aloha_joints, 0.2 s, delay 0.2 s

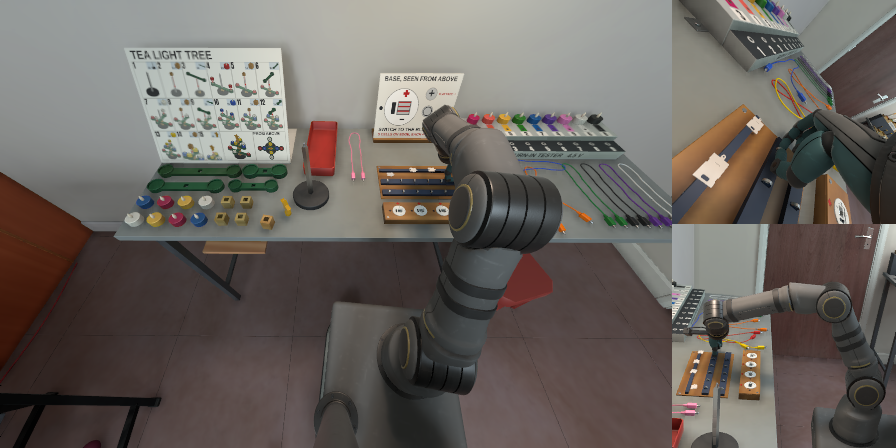R joints 4 21 1 89 -42 71 99, 506 -134 8, -1 -3 -100, 5 -100 3, 0, tips 15 33 90, 16 45 91, 6 37 58. Torso joints 240. Base. Camera 11 165 478, 56 5 -83, 9 -100 0
[0.071, 0.375, 0.023, 1.556, -0.733, 1.239, 1.722, 0.00, 0.015, 0.033, 0.090, 0.016, 0.045, 0.091, 0.006, 0.037, 0.058, 0.240, 0.000, 0.000, 0.000]

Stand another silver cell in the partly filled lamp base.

[0.076, 0.351, 0.025, 1.552, -0.729, 1.247, 1.688, 0.00, 0.015, 0.036, 0.088, 0.017, 0.041, 0.089, 0.006, 0.037, 0.054, 0.240, 0.000, 0.000, 0.000]
